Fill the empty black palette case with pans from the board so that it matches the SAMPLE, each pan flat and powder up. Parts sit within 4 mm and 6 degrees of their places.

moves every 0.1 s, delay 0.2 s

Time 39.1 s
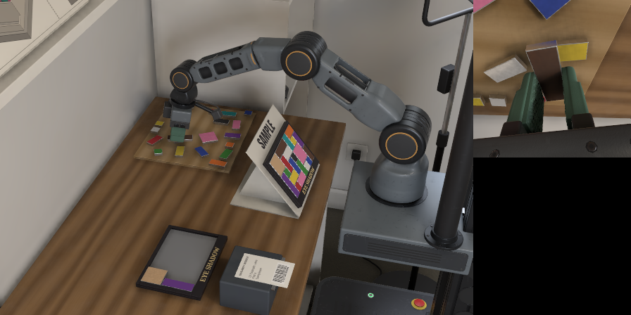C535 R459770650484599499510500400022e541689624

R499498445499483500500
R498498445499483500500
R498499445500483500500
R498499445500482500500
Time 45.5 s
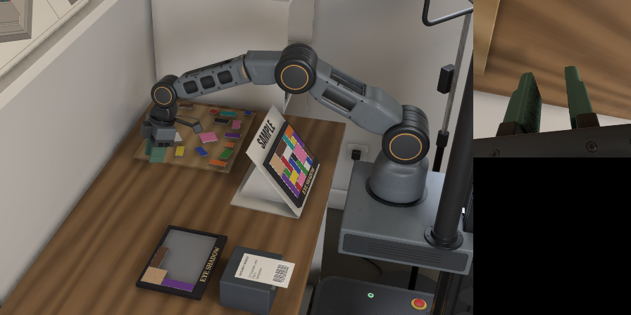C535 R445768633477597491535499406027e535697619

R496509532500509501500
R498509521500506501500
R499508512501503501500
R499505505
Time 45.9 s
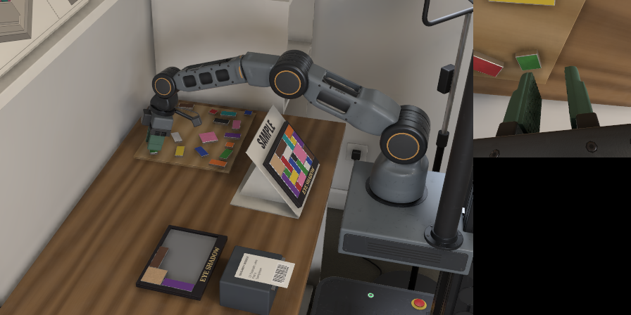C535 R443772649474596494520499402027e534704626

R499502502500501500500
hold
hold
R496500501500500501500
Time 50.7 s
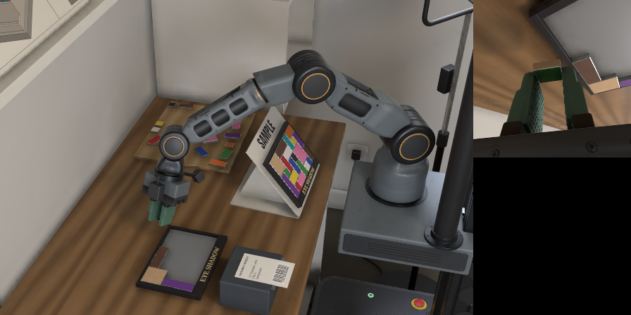C535 R457768556482594470585500448022e541686588

R511505451500487500500
R510506455500488500500
R508507463500491500500
R507509470500493500500
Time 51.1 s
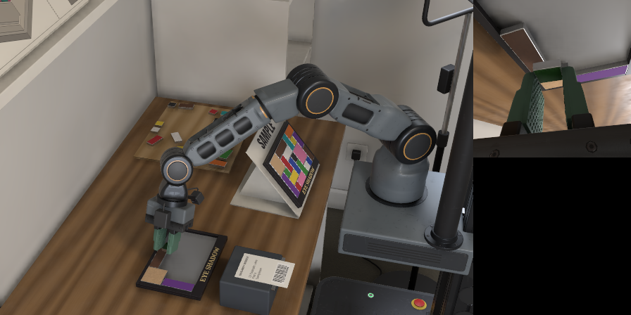C535 R461771535488594467594500465022e541691578

R505509481499495500500
R503508489499497500500
R501505496
hold
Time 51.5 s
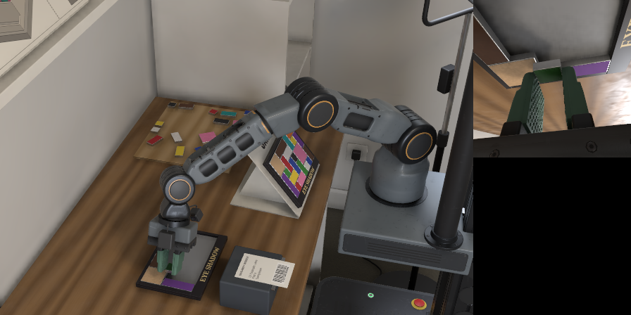C535 R464774525491594466596499472022e540695574

R500499500500500500500
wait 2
R499502500
R498504500
R499505500
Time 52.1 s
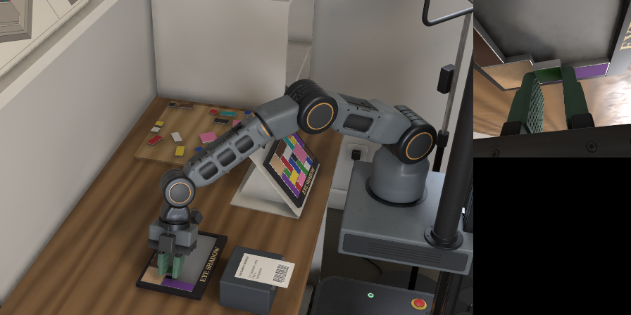C535 R464775525491594466596499472022e540695574

R499504500
R499502499
R499501498
R499500499
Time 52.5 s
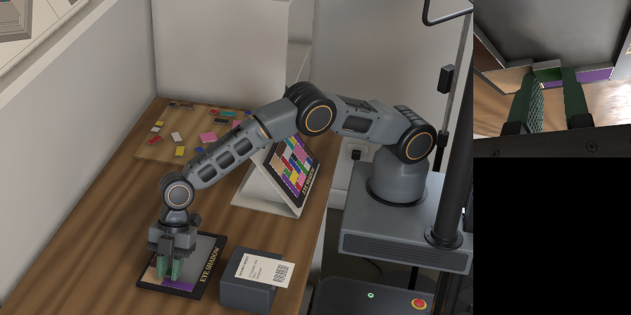C535 R463777525491594466596499472022e539697573

R500499501500500500510
R500499501500500500505
hold
hold
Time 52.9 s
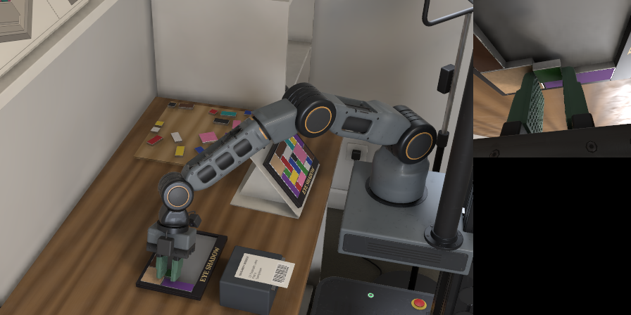C535 R463777525491594466596499472022e539697573

hold
hold
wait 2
R500494503500501500500
R499487508500503500525
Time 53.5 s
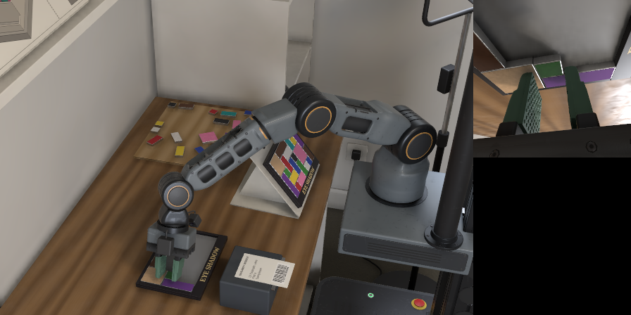C535 R463777525491594466596499472027e539697573

R497485519500507500500
R495487531500512500500
R493490541500516500500
R491491547500518500500
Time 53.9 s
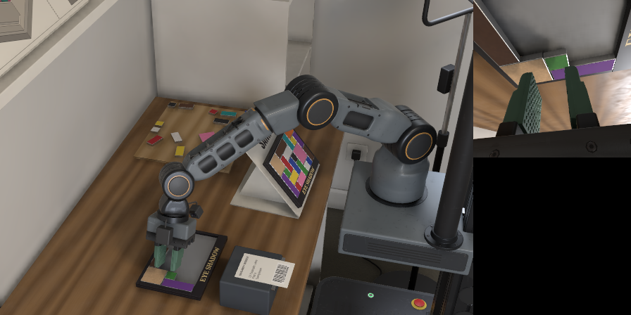C535 R462771532487594467593499463029e541691577

R491494549500519500500
R491495549501519500500
R492495549501519500500
R492496549500519500500
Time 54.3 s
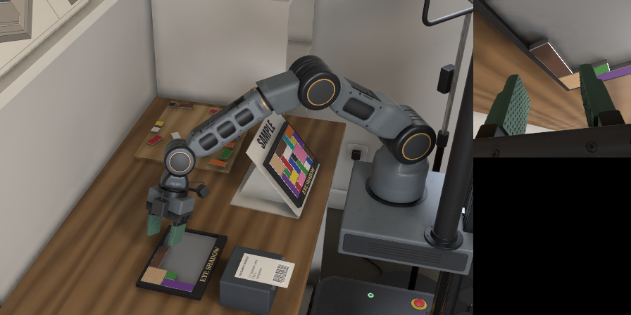C535 R458768553479594472579500439052e543685586

R492497550500519500500
R491498549500519500500
R492499548500519500500
R492498550501519500500
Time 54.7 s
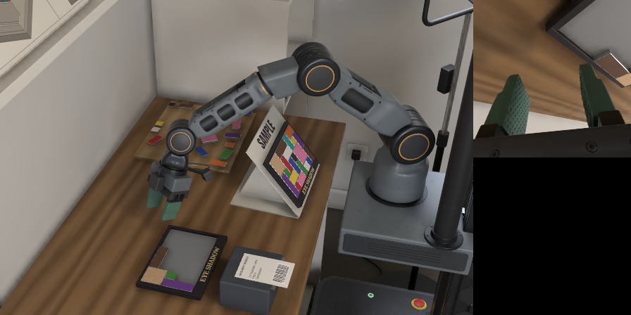C535 R454767574472594479559499419052e544681594

R492498550501519499500
R492499549500519500500
R492500549500519500500
R492500549500519500500
